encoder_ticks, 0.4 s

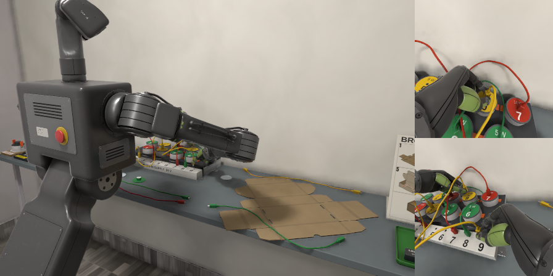R joints 64 36 -89 84 55 -16 81, 582 -31 874, 0 76 -65, 100 0 -1, 0, tips 18 39 125, 19 60 127, 7 45 63, -10 43 56, -22 42 51. L joints 54 15 -46 62 23 -47 82, 724 85 913, 34 -58 -74, -86 -51 0, 1, tips 14 -36 124, 16 -58 125, 7 -45 63, -10 -43 57, -22 -42 51. Torso joints 429. Base. Camera -524 -746 1339, 83 49 -26, 51 -86 0
2780,2461,1036,3002,2673,1866,2965,0,18,39,125,19,60,127,7,45,63,-10,43,56,-22,42,51,2661,2221,1524,2759,2314,1511,2983,1,14,-36,124,16,-58,125,7,-45,63,-10,-43,57,-22,-42,51,429,0,0,2048

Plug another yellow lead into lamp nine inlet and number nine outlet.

2772,2457,1027,2984,2681,1886,2952,0,22,60,117,19,39,119,7,45,63,-10,43,56,-22,42,51,2659,2216,1531,2736,2344,1522,2969,0,15,-43,122,17,-51,123,7,-45,64,-10,-43,57,-22,-42,51,429,0,0,2048
